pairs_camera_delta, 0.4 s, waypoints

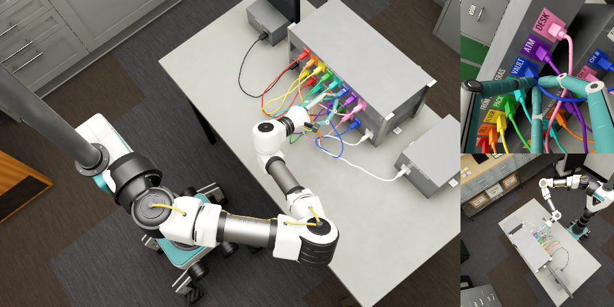R 333 -176 1381, 79 -44 43, -13 56 82, 3, tips 0 -10 198, 7 4 198, -5 3 197. Base. Camera 1428, -15 -36 -92

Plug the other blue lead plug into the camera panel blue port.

position x=+9 y=-9 z=-4 rotation rx=+0.2 ry=+0.3 rz=+0.9 grip=-3 thumb thumb_x=+0 thumb_y=+11 thumb_z=-3 index index_x=-14 index_y=-8 index_z=-5 middle middle_x=+11 middle_y=-7 middle_z=-4 | base forward=+0 left=+0 turn_left=+0.0
